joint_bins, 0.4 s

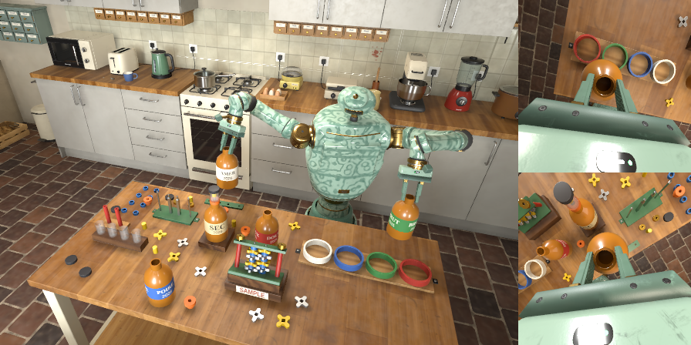R joints 63 125 -29 107 141 -109 -111, 308 -592 366, 30 -25 -92, -61 -79 1, 37. L joints 127 32 -92 95 -116 103 17, 570 124 311, 36 -9 -93, -24 -97 0, 38. Torso joints 250. Base. Camera 1629 -476 1106, -84 2 -54, 1 100 2

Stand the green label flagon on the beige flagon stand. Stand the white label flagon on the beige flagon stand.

135 143 117 133 130 144 114 0 131 132 135 138 123 134 132 63 109 128 128 128
